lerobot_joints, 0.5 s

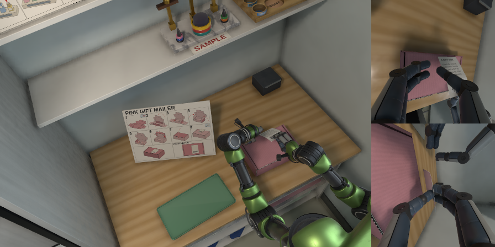R joints -32 6 129 -15 -108 25, 557 -33 164, 93 1 -37, 37 -2 93, 0, tips 0 -6 144, 12 7 146, -12 7 146. L joints -2 25 104 64 -95 115, 619 51 161, 25 -42 -87, -2 -90 43, 12, tips 0 15 145, 12 -14 147, -12 -13 146. Torso joints 508. Base. Camera 14 487 1411, 55 -13 -83, -42 -90 -14
{"right_j1.pos": -32.2, "right_j2.pos": 5.5, "right_j3.pos": 128.6, "right_j4.pos": -14.6, "right_j5.pos": -108.4, "right_j6.pos": 24.6, "right_grip.pos": 0, "right_thumb_x.pos": 0.0, "right_thumb_y.pos": -5.8, "right_thumb_z.pos": 143.8, "right_index_x.pos": 11.5, "right_index_y.pos": 6.5, "right_index_z.pos": 145.8, "right_middle_x.pos": -11.5, "right_middle_y.pos": 7.1, "right_middle_z.pos": 145.8, "left_j1.pos": -1.5, "left_j2.pos": 24.5, "left_j3.pos": 103.7, "left_j4.pos": 64.2, "left_j5.pos": -94.8, "left_j6.pos": 115.0, "left_grip.pos": 9, "left_thumb_x.pos": 0.0, "left_thumb_y.pos": 15.2, "left_thumb_z.pos": 145.5, "left_index_x.pos": 11.5, "left_index_y.pos": -13.6, "left_index_z.pos": 146.6, "left_middle_x.pos": -11.5, "left_middle_y.pos": -13.5, "left_middle_z.pos": 146.2, "t1.pos": 508.4, "forward.pos": 0.0, "left.pos": 0.0, "turn_left.pos": 0.0}

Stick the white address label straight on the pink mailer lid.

{"right_j1.pos": -34.3, "right_j2.pos": 2.5, "right_j3.pos": 126.2, "right_j4.pos": -15.7, "right_j5.pos": -106.2, "right_j6.pos": 28.5, "right_grip.pos": 0, "right_thumb_x.pos": 0.0, "right_thumb_y.pos": 3.0, "right_thumb_z.pos": 139.7, "right_index_x.pos": 11.5, "right_index_y.pos": -2.7, "right_index_z.pos": 141.7, "right_middle_x.pos": -11.5, "right_middle_y.pos": -1.8, "right_middle_z.pos": 141.8, "left_j1.pos": -6.9, "left_j2.pos": 27.8, "left_j3.pos": 90.8, "left_j4.pos": 68.7, "left_j5.pos": -91.4, "left_j6.pos": 115.6, "left_grip.pos": 10, "left_thumb_x.pos": 0.0, "left_thumb_y.pos": 15.4, "left_thumb_z.pos": 145.6, "left_index_x.pos": 11.5, "left_index_y.pos": -13.8, "left_index_z.pos": 146.4, "left_middle_x.pos": -11.5, "left_middle_y.pos": -13.8, "left_middle_z.pos": 146.3, "t1.pos": 508.4, "forward.pos": 0.0, "left.pos": 0.0, "turn_left.pos": 0.0}
